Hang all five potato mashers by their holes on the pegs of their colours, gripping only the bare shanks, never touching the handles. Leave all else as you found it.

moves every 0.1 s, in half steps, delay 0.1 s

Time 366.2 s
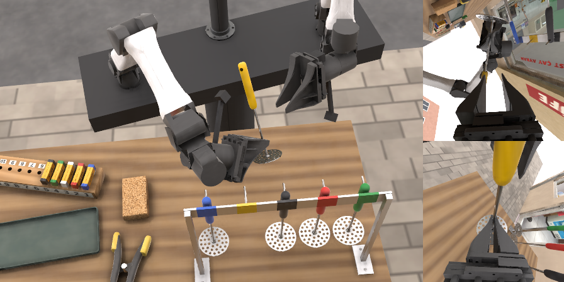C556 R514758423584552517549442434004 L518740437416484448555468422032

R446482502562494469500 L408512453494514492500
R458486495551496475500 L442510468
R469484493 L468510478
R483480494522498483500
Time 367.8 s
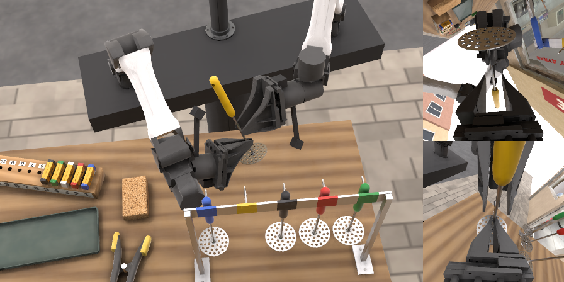C556 R505758423589534531544460419004 L495742426410486460543464417032

L486512482502498498500
hold
hold
hold
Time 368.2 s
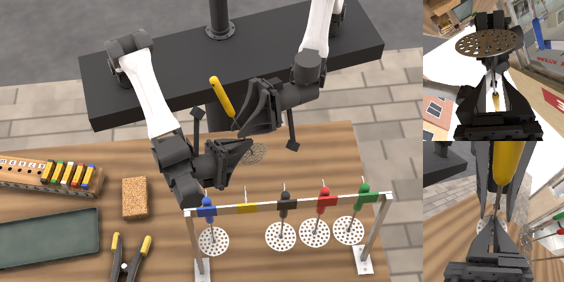C556 R505758423589534531544460419004 L494743425410486460543464417032

L494508490502498498468
hold
hold
hold
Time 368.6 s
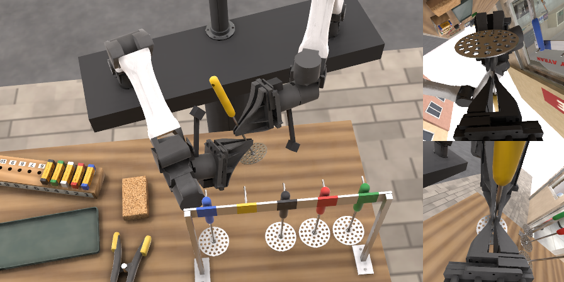C556 R505757423589533531544460419004 L494743425410486460543464417004

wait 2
R499496494503498495516 L496502491498498500500
R497500493503498497520 L496496489
L496494489496498499500
hold
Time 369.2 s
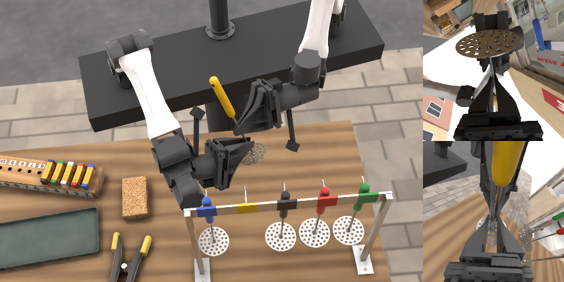C556 R505757423589533532544460419024 L494743425410486459543465417004

hold
hold
R489506493
R477508493503498497500
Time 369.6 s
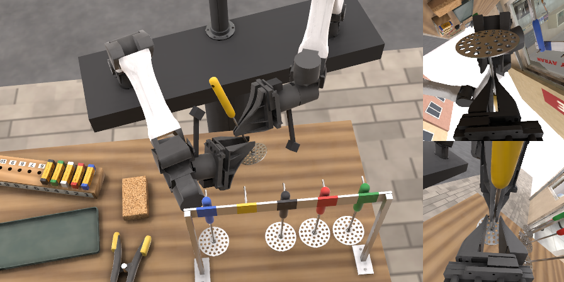C556 R505757423589533532544461419024 L494743425410487459543465417004

R460510487505498497500
R441506480507500497500 L496490489495498503500
R416492489509502496500 L500482482496492507500
R397474503511508496508 L505474470498484516500
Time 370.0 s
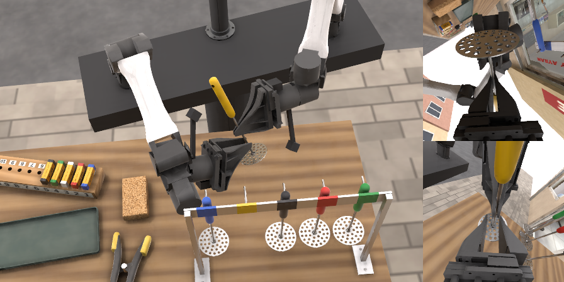C556 R502758422588533533545461419024 L494743425410487459543464417004

R388466524515512495500 L511470451503474523500
R389462536518514494500 L517470434507464530500
R404464544515514495500 L517472418508456537500
R427462541512512494500 L515476405511450543500
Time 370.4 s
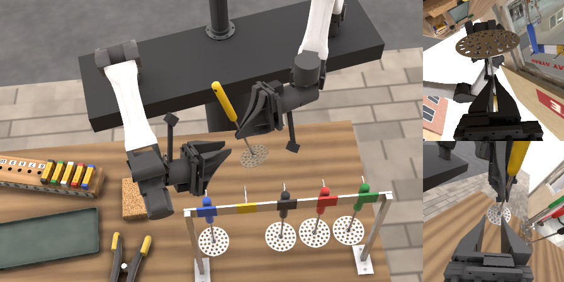C556 R489758421590532530541466415032 L495743422413485453549469419004

R455464529 L511484398510450547500
L505494395511450550500
L503508394513452552500
R494482509 L501520398515456553500
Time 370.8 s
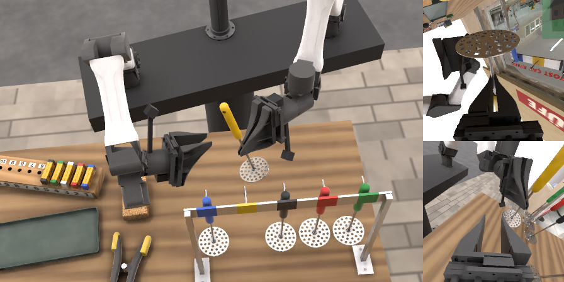C556 R480755425591530528536471411032 L496745411426477437567483428004

R494482507499502496500 L501528404515460553500
L503536413516466549500
L512544421515472540500
L516548428516478528500
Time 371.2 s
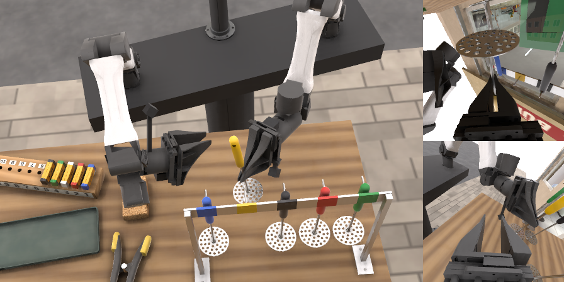C556 R480755426591530528537471411032 L495751398442473423580502440004

L513538443513488517500
L504524456506496510500
L497510467503502505500
L500504471
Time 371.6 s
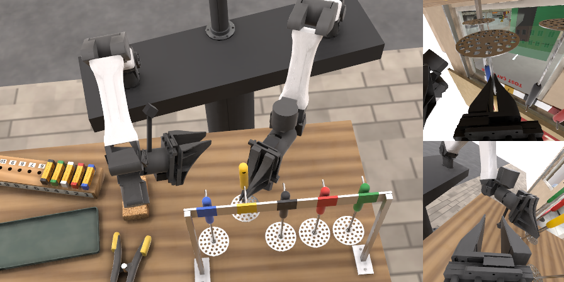C556 R480755426591530528537471411032 L496758391451473417583513446004

L501502478
hold
hold
hold
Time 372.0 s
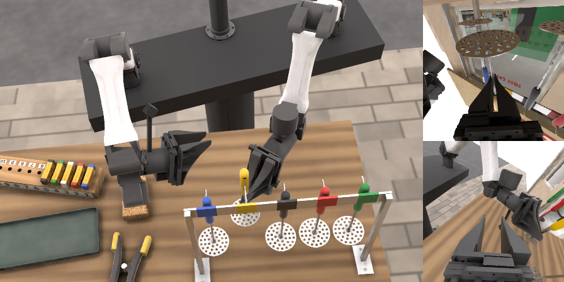C556 R480755426591530528537471411032 L496758388451473417583514446004

L498506489
L499506487500504500500
L498506481
L499506475500504500500
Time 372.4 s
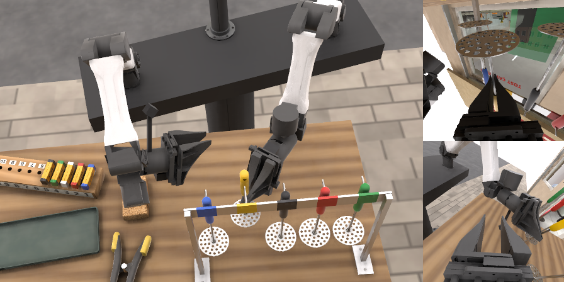C556 R480755426591530528537471411032 L496759388450474417583514446004

L502506472
L503508470
L505510468502502500500
L503510468
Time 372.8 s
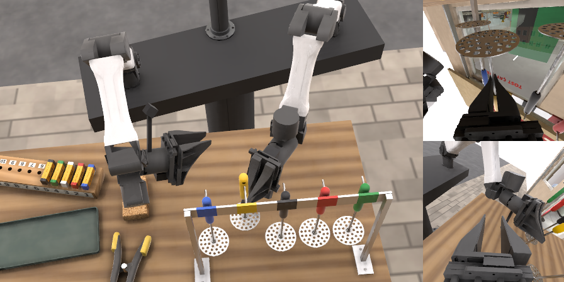C556 R480755426591530528537471411032 L496759386449473418582513445004

L504510466
L504508464
L504506464500500500500
L505506468
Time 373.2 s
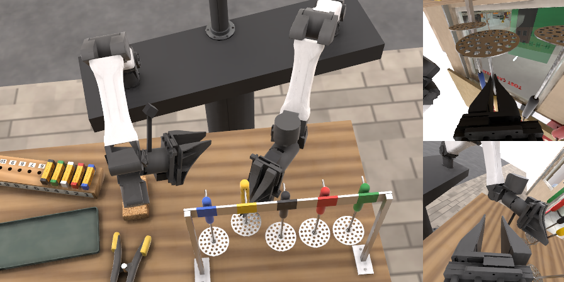C556 R480755426591530528537471411032 L496759382449474418582513445004

L503506476
hold
hold
hold
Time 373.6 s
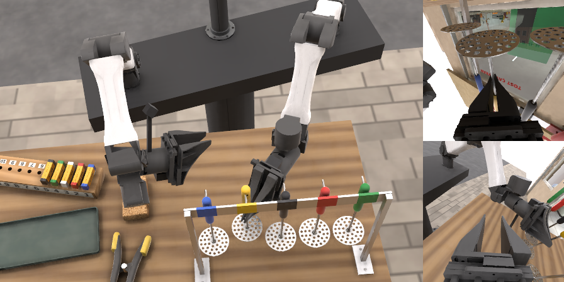C556 R480755426591530528537471411032 L497759379449474418582513445004

L501504486498502500500
L502506480495502497500
L503506470493502496500
L503508462491502496500
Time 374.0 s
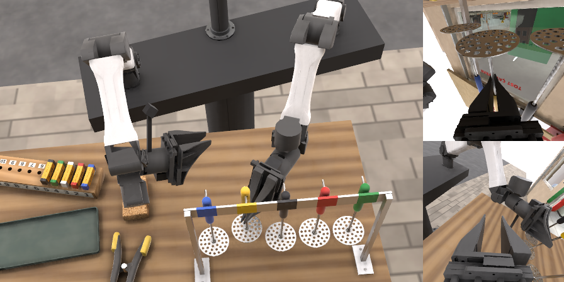C556 R480755426591530528537471411032 L496759379449473418582513445004

L504510462491500496500
L506512466
L506518475
L504522482498500498520
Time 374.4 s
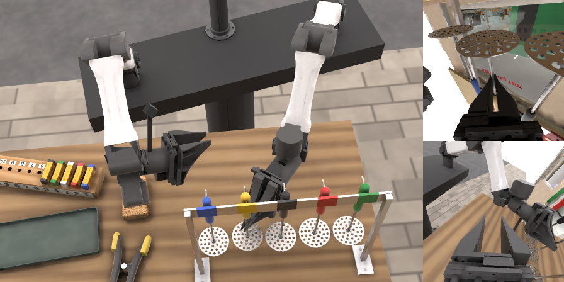C556 R480755426591530528537471411032 L497760375449471419582510444004

L503522486
L503520488501500496500
L504522491
hold
